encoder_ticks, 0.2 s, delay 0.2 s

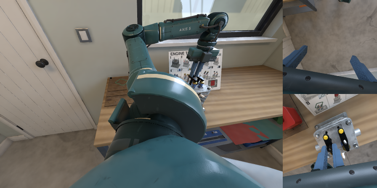R joints 121 59 49 105 -109 -99 87, -121 -567 224, 0 0 -100, -98 -20 0, 13. L joints 114 18 -99 80 -67 93 -119, 488 53 225, 0 0 -100, 0 100 0, 110. Torso joints 367. Base. Head -77 40. Camera 47 -83 454, 17 -75 -64, -98 -22 0
3429,2719,2600,3242,810,924,3041,13,3344,2251,922,2959,1281,3102,694,110,367,0,0,2048,1167,2502

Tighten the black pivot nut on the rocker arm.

3387,2736,2617,3239,827,897,3493,28,3345,2252,922,2960,1281,3103,694,110,366,0,0,2048,1169,2502
